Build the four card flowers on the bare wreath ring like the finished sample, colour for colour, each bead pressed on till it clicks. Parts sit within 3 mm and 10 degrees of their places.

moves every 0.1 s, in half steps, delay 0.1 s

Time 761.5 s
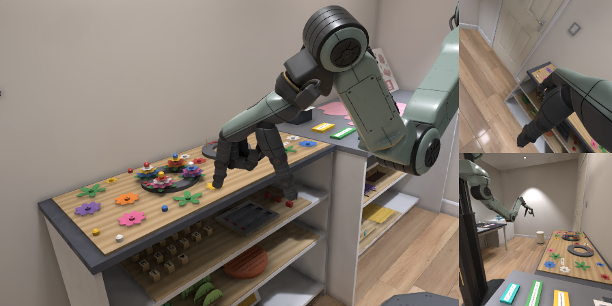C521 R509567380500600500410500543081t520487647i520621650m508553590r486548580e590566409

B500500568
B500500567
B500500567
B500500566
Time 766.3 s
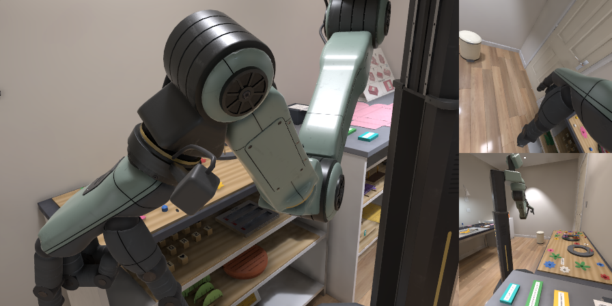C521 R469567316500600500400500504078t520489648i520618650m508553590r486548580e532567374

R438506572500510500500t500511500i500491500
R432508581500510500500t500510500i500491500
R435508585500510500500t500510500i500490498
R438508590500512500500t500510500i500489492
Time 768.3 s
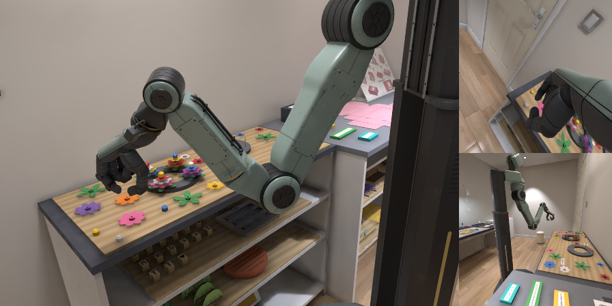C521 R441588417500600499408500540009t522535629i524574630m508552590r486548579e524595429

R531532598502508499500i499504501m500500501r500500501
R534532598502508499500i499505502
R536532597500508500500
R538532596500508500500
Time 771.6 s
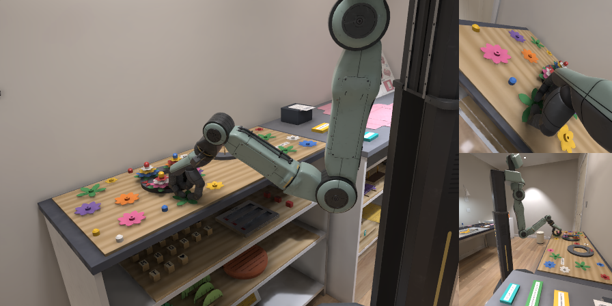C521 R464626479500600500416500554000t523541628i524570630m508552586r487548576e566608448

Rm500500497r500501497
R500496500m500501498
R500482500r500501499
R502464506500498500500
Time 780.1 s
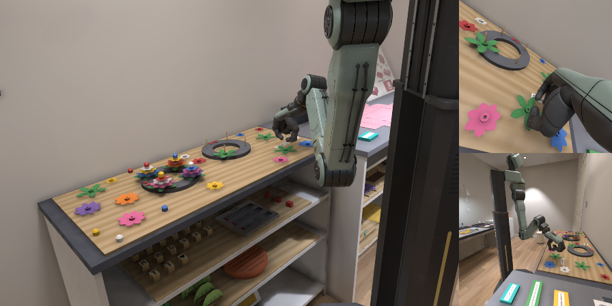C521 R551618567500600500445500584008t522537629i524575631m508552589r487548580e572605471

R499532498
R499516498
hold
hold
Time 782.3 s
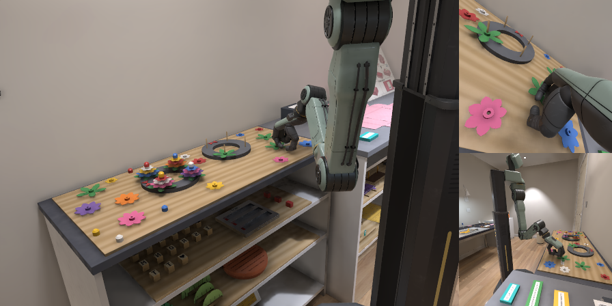C521 R551626567500600500445500584006t522538628i524575631m508552589r487549580e572606467

R502456499
R502460499
R500476500
R498492501
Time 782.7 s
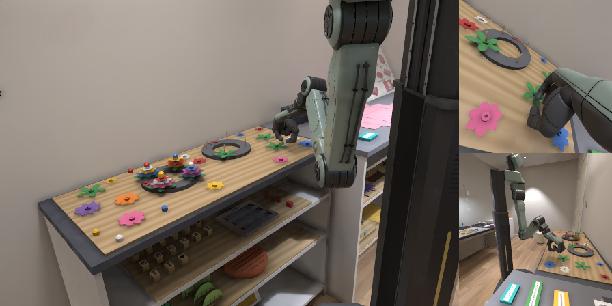C521 R551617567500600501445499584007t522538628i524575631m508552589r487549580e572605471

hold
hold
R490500517
R479502537
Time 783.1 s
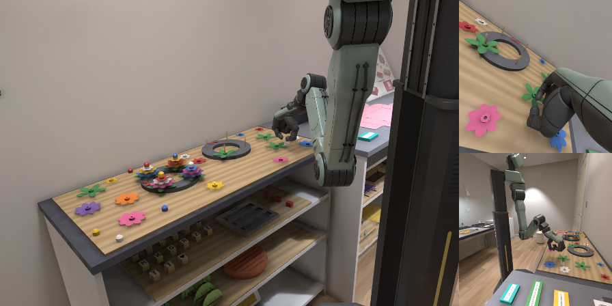C521 R551616567500600500445500584007t522538628i524575631m508552589r487549580e572605472

R469512553
R467524557
R477536538
R492544513
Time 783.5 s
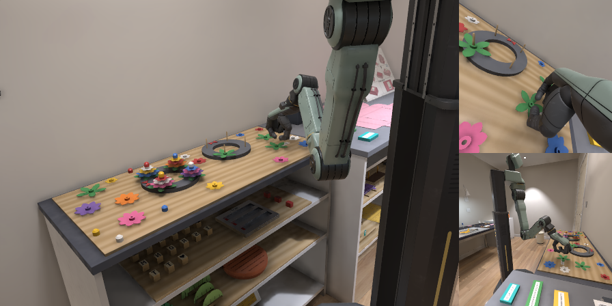C521 R545619577500600500445500583007t522538628i524575631m508552589r487549580e570603480

R500534500
R502520499
hold
hold
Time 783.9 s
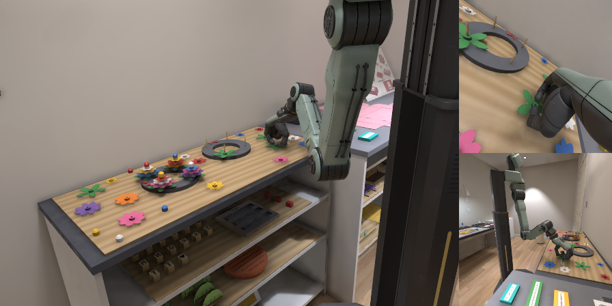C521 R544625579500600500445500583007t522538628i524575631m508552589r487549580e570603478

hold
Rt500504500i500496500
Rt500506500i501495500
Ri501495500
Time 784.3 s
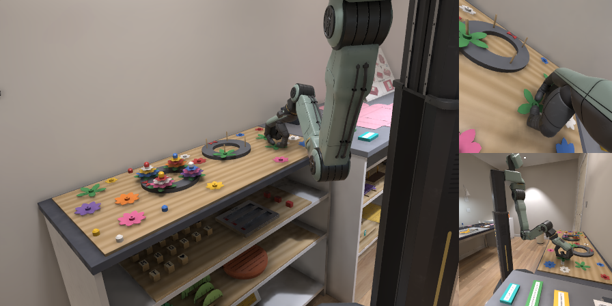C521 R544626579500600500445500584006t522539628i524574631m508552589r487549580e570603478

Rt500501499i500499499r500500499
Rt500503498i500497498m500500497r500500497
Rt501504497i501496497m500500496r500500496
Ri501496498m500500496
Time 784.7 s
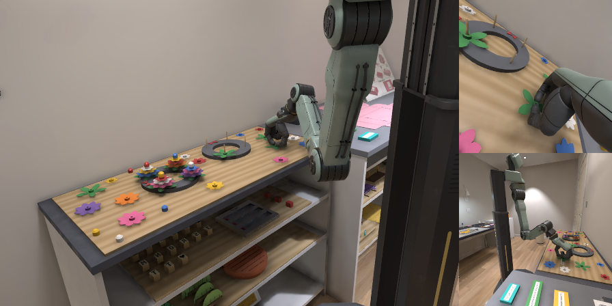C521 R544626579500600500445500584001t522542628i524571630m508552588r487549578e570603478

Rt501504498m500500496r500500497
Rt501503499i500498499m500500496r500500497
Rt501502500i500498500m500500496r500500497
Rr500501497
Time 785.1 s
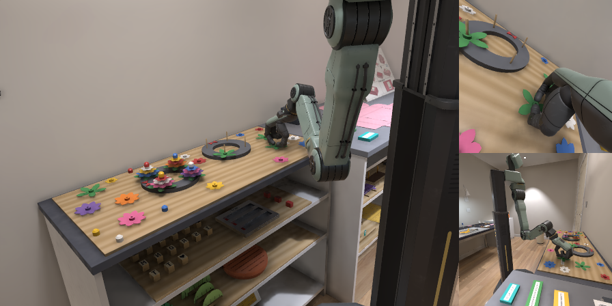C521 R544626579500600500445500584001t522542628i524571630m508552582r487549574e570603478

R498492501t500502499
R498478501
R489456498500502500500
R473432497500504500500
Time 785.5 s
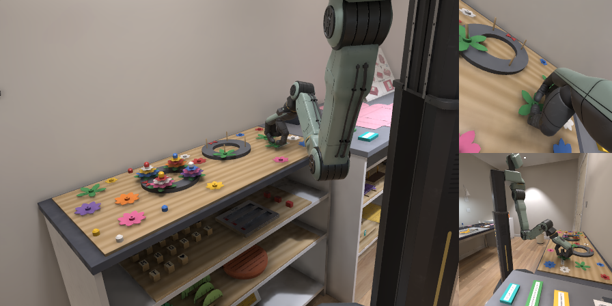C521 R544623579500600500445500584001t522542628i524571631m508552581r487550571e570603479

R449430494500506500500t500503499i500498499m500500501r500500501
R421446492500508500500t500504499i500497499m500501500r500501500
R405468490499508498500m500501499r500501499
R400488489497508500500t501505498i501496498m500501497r500501498
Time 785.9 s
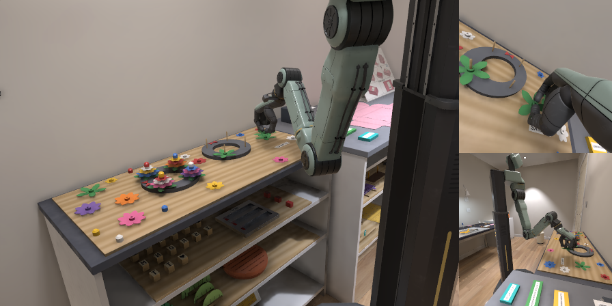C521 R533610578500600501449499586001t522542629i524571631m508553581r487550572e565601484

R413500490498506501500i501495497m500500497r500501497
R437504493501504502500t501506497m500500497
R463504496
R484504499t501505498r500500499
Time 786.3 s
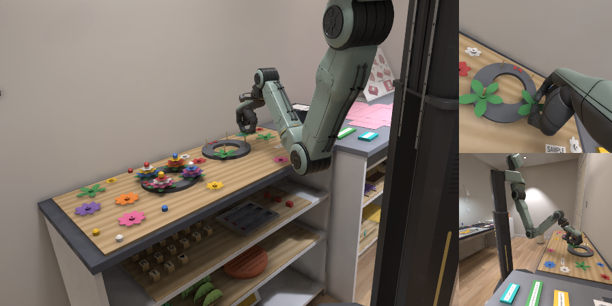C521 R515609576500600500453500588001t522542629i524571631m508553577r487551569e558600485

Rt500503499i500497499
R502500499500500500500i500498499m500500502r500499501
Rm500500503r500499503
Rm500500503r500499503
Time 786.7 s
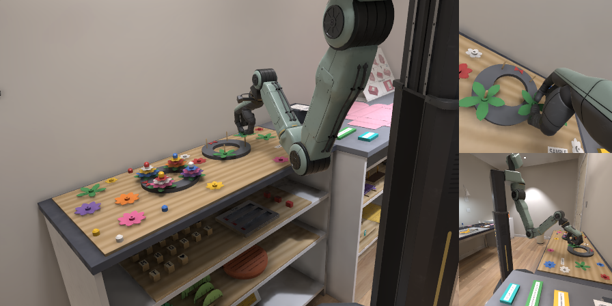C521 R513610576500600500454500589001t522542629i524571631m508553578r487551569e557600485

R500502500500502500500m500500502
R500504500500504500500
R499506498500504500500
R500508500
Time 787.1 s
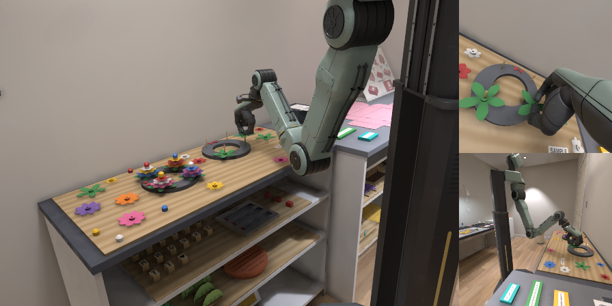C521 R513610576500600500455500589001t522542629i524571631m508553580r487550571e557600484

R502510499500502500500
R502510499
R500510500
R500512500
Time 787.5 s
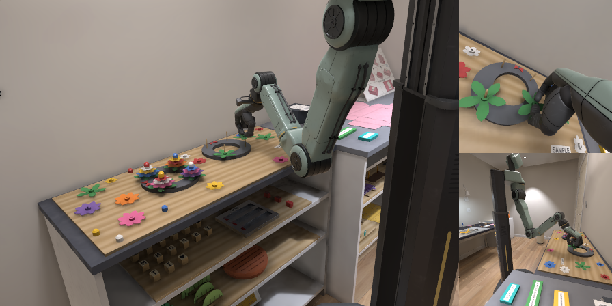C521 R513612575500600500456500590001t522542629i524571631m508553580r487550571e557601483

R500512500
R500510500
R500510500
R500510500
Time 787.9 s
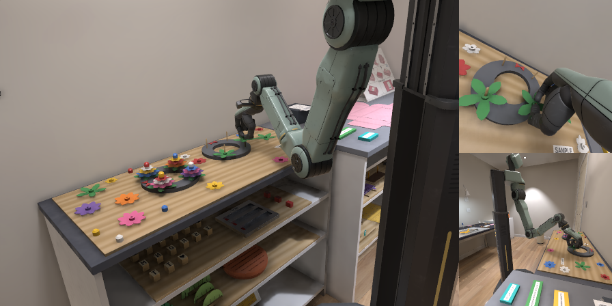C521 R513615576500600500456500590001t522542629i524571631m508553580r487550571e558601482

R500510500
R500510500
R500512500
R500510500
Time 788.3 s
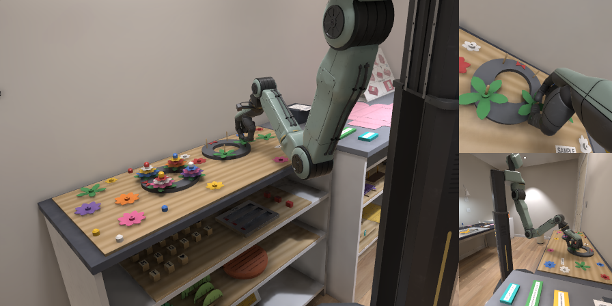C521 R513617576500600500456500590001t522542629i524571631m508553580r487550571e558601481

R500510500
R500510500
R500510500
R500510500
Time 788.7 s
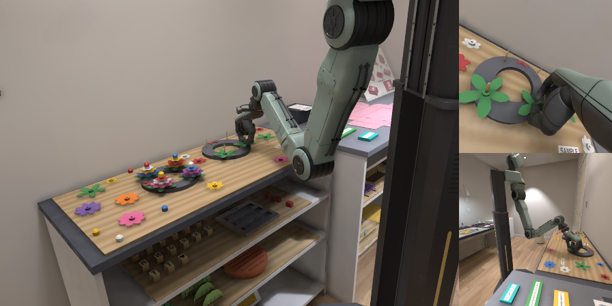C521 R513620576500600500456500590001t522542629i524571631m508553580r487550571e558602480

R502510499
R502510499
R500508500t500501499i500499500r500500501
Rt499500500i500499500r500499500
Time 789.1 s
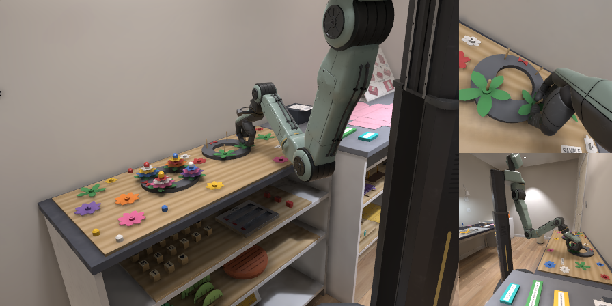C521 R513622576500600500456500590001t522542629i524571631m508553580r487550571e559602479

Rt500499500i500501500r500500499
Rr500500499
Rt501498500i500502500r500500501
Rt500496500i499504500m500499504r500499505
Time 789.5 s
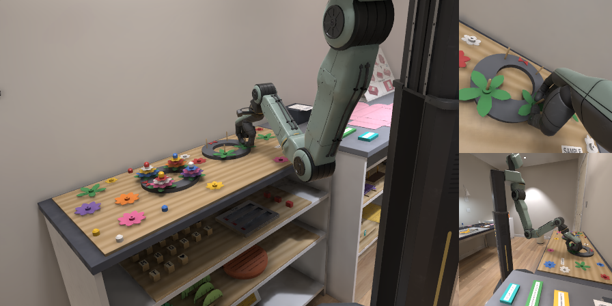C521 R513622576500600500456500590002t522542629i524572631m508553580r487550571e559602479

Rm500499506r500499506
Ri500502500m500500507r500499506
Rm500500505
Rr500500503
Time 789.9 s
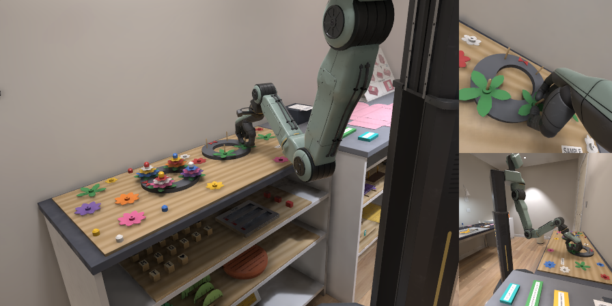C521 R513622576500600500456500590007t522538629i524575631m508552587r487548578e559602479

hold
Rm500500501
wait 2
R499478498
R503456500
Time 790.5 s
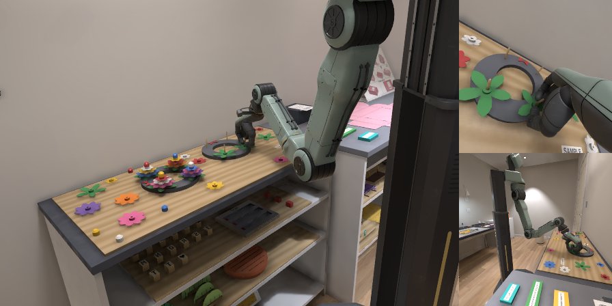C521 R513622576500600500456500590007t522538629i524575631m508552589r487549580e559602479

R521448512
R543454526
R561472543
R572490557500502500500
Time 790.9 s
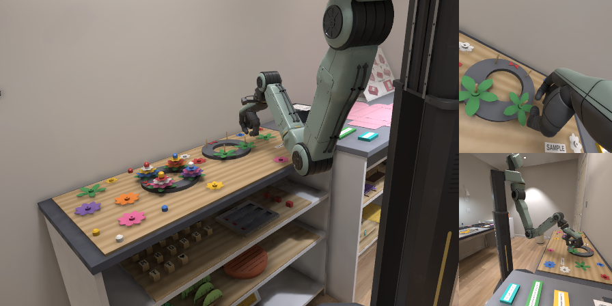C521 R519611579500600500456500590007t522538629i524575631m508552589r487549580e559600484

R565498572
R553500583500502500500
R540506589
R529512587502502499500
